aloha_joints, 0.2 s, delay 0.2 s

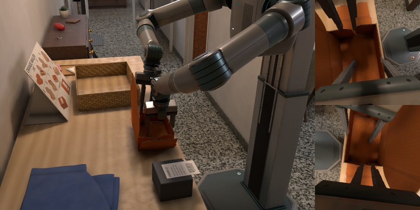R joints 65 32 -94 114 53 -73 2, 523 -71 69, 19 16 -97, 98 -10 17, 28. L joints 76 28 -116 105 73 -48 -14, 494 53 18, -4 -27 -96, -99 10 1, 89. Torso joints 802. Base. Camera 846 1262 788, -24 -86 -45, -96 27 0
[1.332, 0.486, -2.022, 1.827, 1.272, -0.832, -0.237, 0.70, 1.133, 0.566, -1.644, 1.998, 0.923, -1.272, 0.028, 0.22, 0.802, 0.000, 0.000, 0.000]

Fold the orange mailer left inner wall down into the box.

[1.319, 0.469, -2.026, 1.771, 1.345, -0.826, -0.308, 0.71, 1.124, 0.536, -1.649, 1.967, 0.935, -1.269, 0.019, 0.23, 0.800, 0.000, 0.000, 0.000]
